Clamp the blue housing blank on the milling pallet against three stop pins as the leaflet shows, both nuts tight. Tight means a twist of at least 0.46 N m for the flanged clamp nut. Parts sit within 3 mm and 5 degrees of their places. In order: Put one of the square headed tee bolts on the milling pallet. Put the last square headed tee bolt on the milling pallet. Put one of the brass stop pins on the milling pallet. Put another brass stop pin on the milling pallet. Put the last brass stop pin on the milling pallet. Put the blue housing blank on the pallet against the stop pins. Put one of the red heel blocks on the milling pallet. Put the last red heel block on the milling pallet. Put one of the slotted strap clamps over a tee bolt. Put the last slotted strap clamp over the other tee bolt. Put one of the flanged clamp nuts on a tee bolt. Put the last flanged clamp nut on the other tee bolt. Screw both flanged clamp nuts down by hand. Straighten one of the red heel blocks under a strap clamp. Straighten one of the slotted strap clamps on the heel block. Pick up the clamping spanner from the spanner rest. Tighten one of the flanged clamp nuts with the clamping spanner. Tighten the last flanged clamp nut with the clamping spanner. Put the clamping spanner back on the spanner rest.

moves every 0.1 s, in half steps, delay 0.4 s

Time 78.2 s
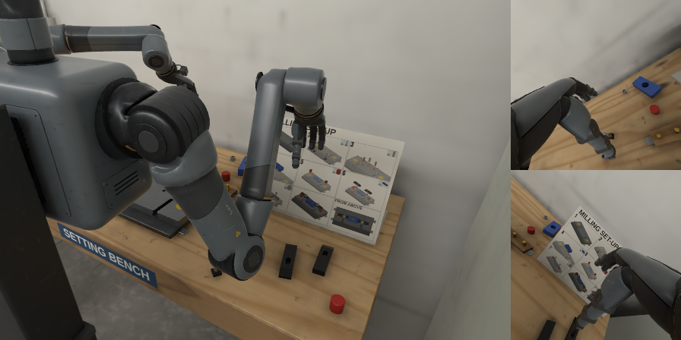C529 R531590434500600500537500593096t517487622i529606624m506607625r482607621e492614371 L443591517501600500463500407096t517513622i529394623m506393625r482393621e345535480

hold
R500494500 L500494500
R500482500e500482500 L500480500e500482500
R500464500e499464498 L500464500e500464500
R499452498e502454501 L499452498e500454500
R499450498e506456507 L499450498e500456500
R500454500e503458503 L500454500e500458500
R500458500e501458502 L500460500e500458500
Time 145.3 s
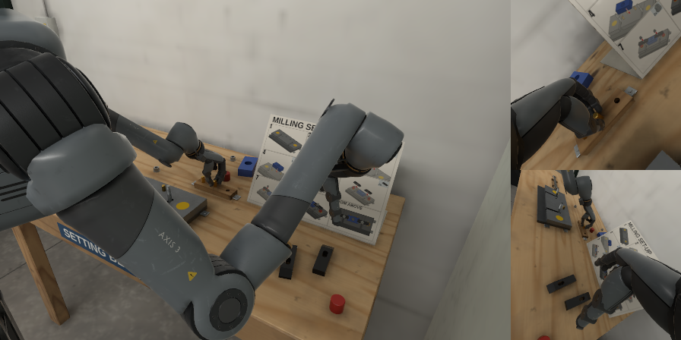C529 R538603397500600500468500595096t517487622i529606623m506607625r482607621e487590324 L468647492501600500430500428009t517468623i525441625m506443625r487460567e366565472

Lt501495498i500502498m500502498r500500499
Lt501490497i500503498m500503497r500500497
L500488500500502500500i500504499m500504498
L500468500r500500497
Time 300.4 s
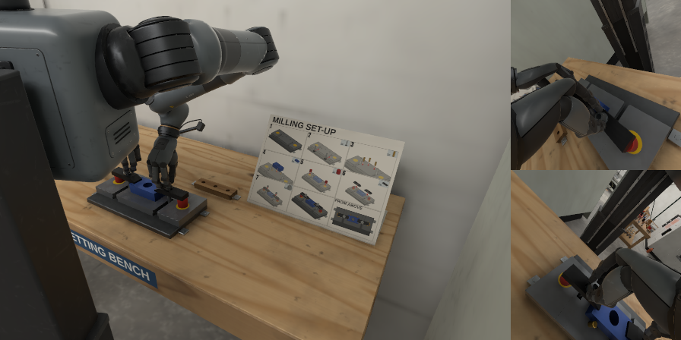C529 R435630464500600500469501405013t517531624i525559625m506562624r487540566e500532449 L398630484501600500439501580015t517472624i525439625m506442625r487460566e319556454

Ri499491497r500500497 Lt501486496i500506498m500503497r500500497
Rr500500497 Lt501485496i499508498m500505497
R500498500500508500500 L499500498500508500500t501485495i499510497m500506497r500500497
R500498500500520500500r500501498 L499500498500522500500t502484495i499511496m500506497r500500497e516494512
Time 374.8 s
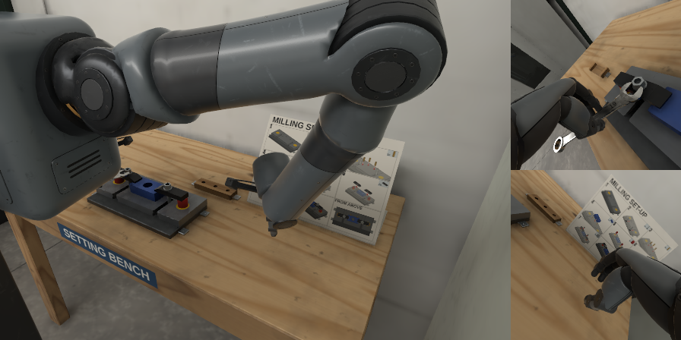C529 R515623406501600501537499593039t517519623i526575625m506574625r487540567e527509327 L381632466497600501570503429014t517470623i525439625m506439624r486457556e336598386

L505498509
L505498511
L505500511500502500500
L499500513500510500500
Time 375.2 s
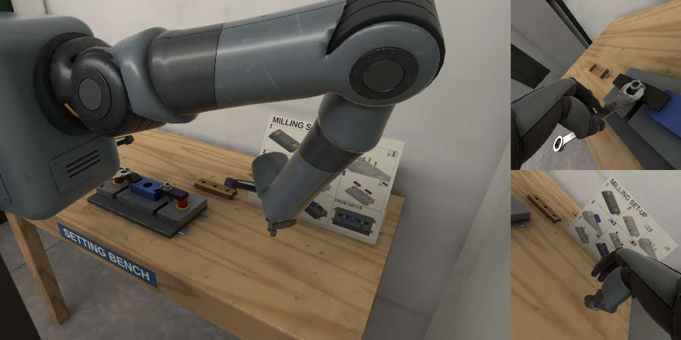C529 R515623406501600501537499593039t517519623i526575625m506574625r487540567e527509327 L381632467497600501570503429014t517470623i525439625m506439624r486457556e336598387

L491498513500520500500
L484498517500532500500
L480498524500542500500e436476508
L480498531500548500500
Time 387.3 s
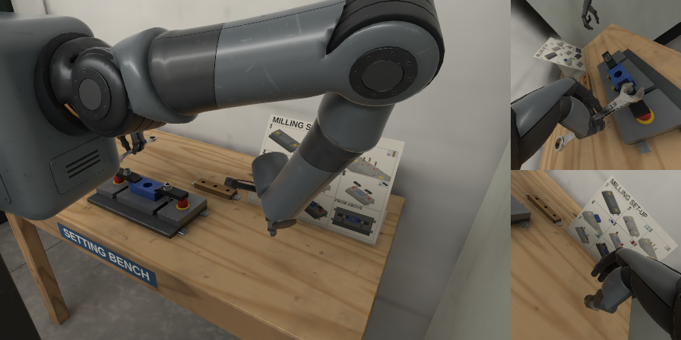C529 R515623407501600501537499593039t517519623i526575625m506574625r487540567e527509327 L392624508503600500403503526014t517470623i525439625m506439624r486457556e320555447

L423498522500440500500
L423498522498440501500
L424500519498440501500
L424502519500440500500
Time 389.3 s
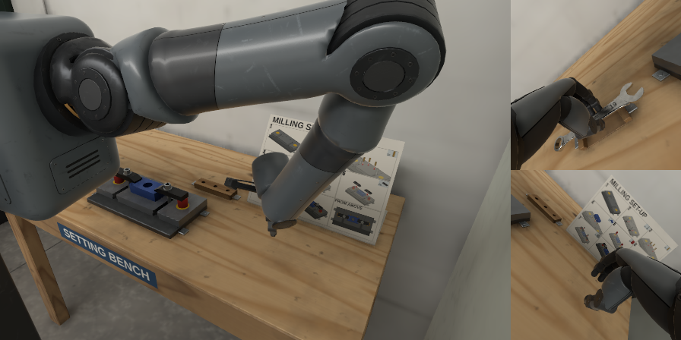C529 R515623406501600501537499593039t517519623i526575625m506574625r487540567e527509327 L344646521503600502450503413014t517470623i525439625m506439624r486457556e301554428

L500514500503500503500
L502514499
L502508499
hold
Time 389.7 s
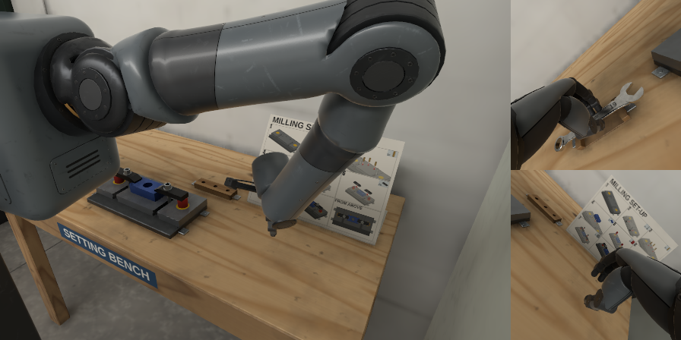C529 R515623406501600501537499593039t517519623i526575625m506574625r487540567e527509327 L344649521501600503451503413014t517470623i525439625m506439624r486457556e302557427

hold
L499502498t501492498i500505498m500503499
Lt501500500i500501500m500501500
Lt500501500i500499500m500499500
Lt500501500i500498500m500498500
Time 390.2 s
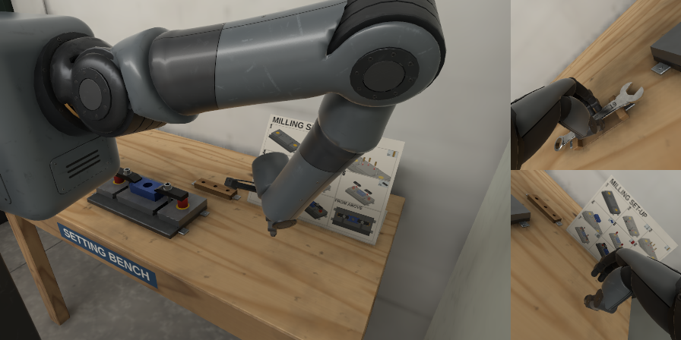C529 R515623406501600501537499593039t517519623i526575625m506574625r487540567e527509327 L344651521500600504450504413015t517470623i525439625m506438624r486457556e303559426

Lt500502500i500498500m500497500
Lt500502500i500497500m500497500
Lt500508500i501490500m500491500r500502504
Lt500513500i501486500m500487500r500503506
Lt500512500i501486500m500487500r500502508
Lm500491500
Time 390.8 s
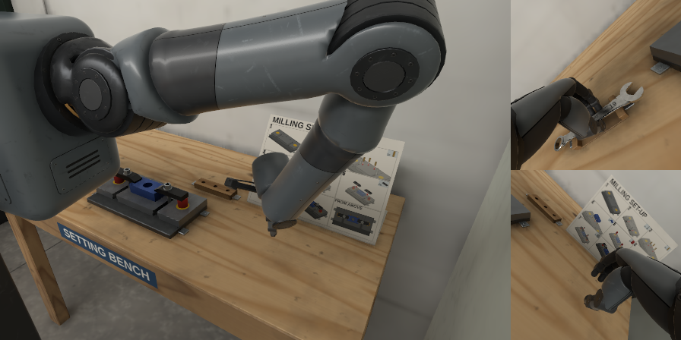C529 R515623406501600501537499593039t517519623i526575625m506574625r487540567e527509327 L344651521500600504450504413019t517472623i525437625m506436624r486457556e303559426

Lr500500504
Lr500500503
hold
hold
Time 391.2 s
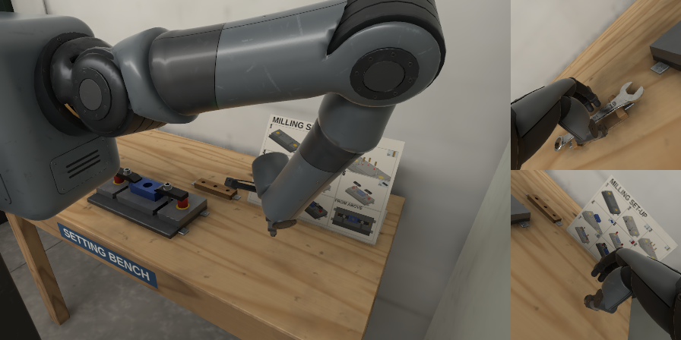C529 R515623406501600501537499593039t517519623i526575625m506574625r487540567e527509327 L344651521500600504450504413045t517484623i526422625m506422625r487460563e303559426

L500488500
L500468500
L498446499
L496426493
L492412486
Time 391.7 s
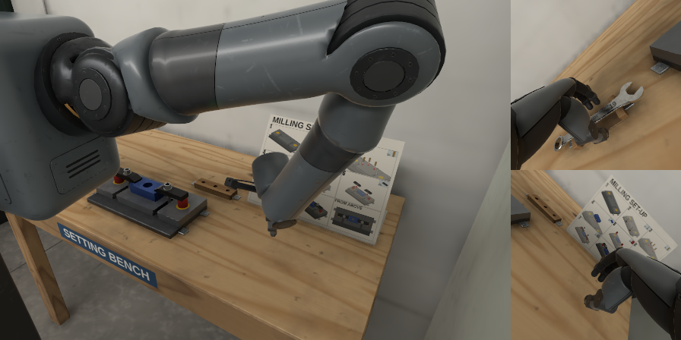C529 R515623406501600501537499593039t517519623i526575625m506574625r487540567e527509327 L344651521500600504450504413050t517486623i527420625m506420625r487460567e302559426

L488406479
L484406473
L483408469e477388484
L483428468
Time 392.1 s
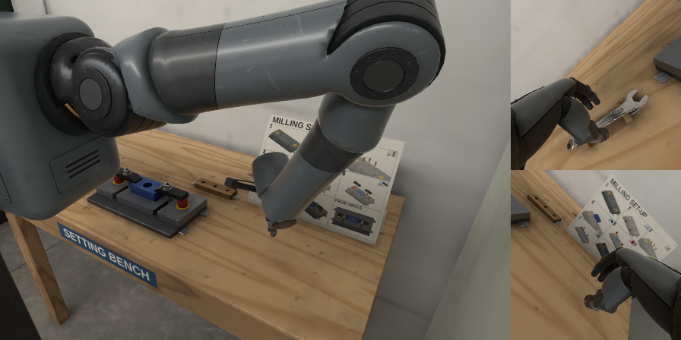C529 R515623406501600501537499593039t517519623i526575625m506574625r487540567e527509327 L344637520500600505451504413050t517486623i527420625m506420625r487460567e296548424

L483460469
L487486477
L495496489
hold
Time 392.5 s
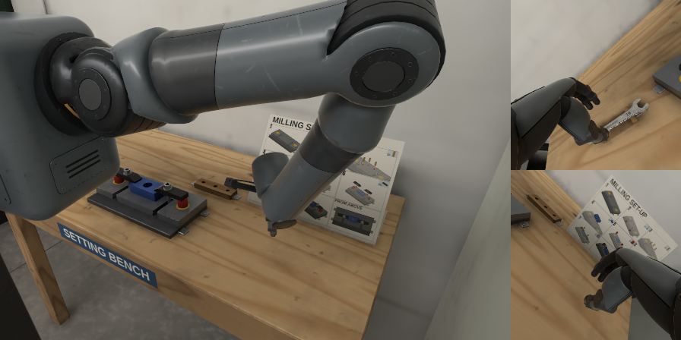C529 R515623406501600501536499593039t517519623i526575625m506574625r487540567e527509327 L340618514500600505450504413050t517486623i527420625m506420625r487460567e291526420

hold
hold
hold
hold
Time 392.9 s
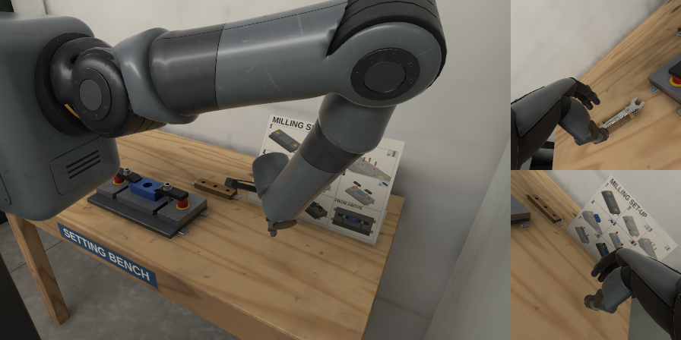C529 R515623406501600501537499593039t517519623i526575625m506574625r487540567e527509327 L338614510500600504451504413050t517486623i527420625m506420625r487460567e291521419

hold
hold
hold
hold
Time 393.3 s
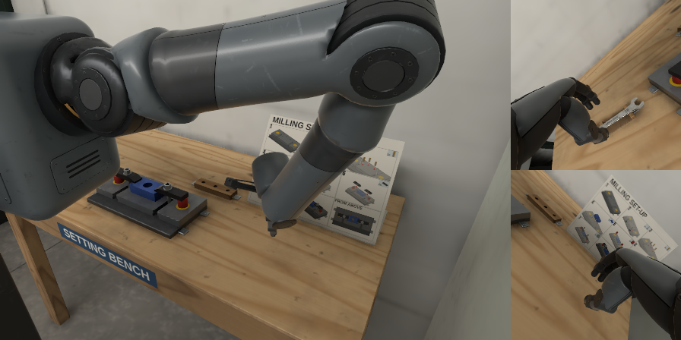C529 R515623406501600501537499593039t517519623i526575625m506574625r487540567e527509327 L338614510500600504450504413050t517486623i527420625m506420625r487460567e291521419

hold
hold
hold
hold
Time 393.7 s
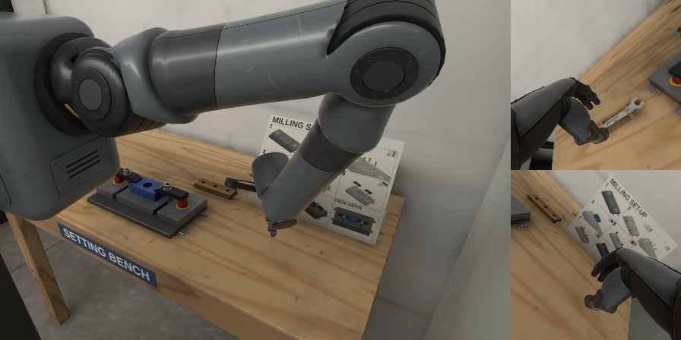C529 R515623406501600501537499593039t517519623i526575625m506574625r487540567e527509327 L338614510500600504450504413050t517486623i527420625m506420625r487460567e291521419

done
